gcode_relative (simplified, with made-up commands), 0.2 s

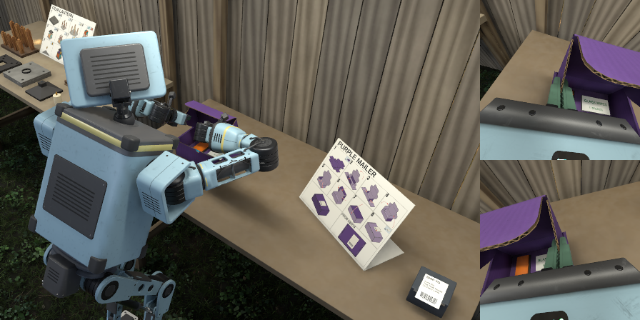R 582 -121 170, 84 -2 -54, -3 -100 -1, 2. L 582 112 169, 84 0 -53, 0 -100 0, 2. Base. Camera -751 -1020 1324, 66 42 -62, 56 -83 4

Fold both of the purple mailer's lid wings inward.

T1 G91 G1 X-11.8 Y0.5 Z-15.4 A0.0 B-9.8 C-0.4 S0.0
T2 G91 G1 X-12.6 Y-0.5 Z-14.4 A-0.4 B-9.5 C0.7 S0.3
